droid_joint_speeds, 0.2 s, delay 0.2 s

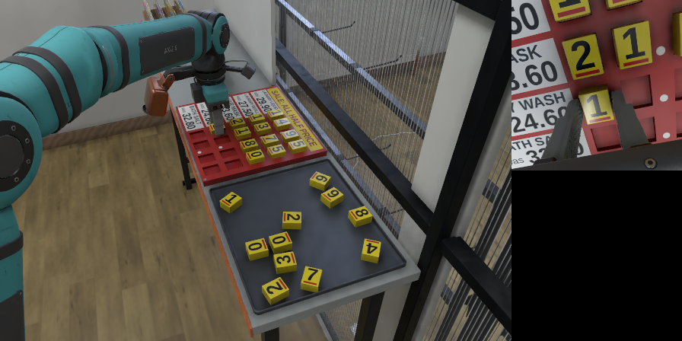R joints -70 20 87 0 74 -129, 327 738 29, 0 0 -100, 33 -95 0, 32. Camera 449 -105 606, -3 76 -65, 100 1 -4

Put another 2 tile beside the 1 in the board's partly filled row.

[0.02, -0.05, -0.07, 0.00, 0.12, 0.00, 0.71]
